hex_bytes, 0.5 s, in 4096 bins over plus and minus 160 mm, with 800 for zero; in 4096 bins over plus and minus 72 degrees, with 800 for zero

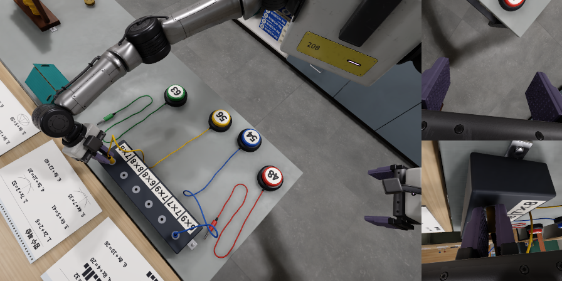R -225 699 257, 51 84 -19, 35 0 94, 13. L 430 483 111, -26 95 16, 30 -8 95, 94. Base. Camera 775, 11 90 42, 99 -13 0

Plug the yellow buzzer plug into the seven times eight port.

800800800800800800B4C800800800800800800000800800800
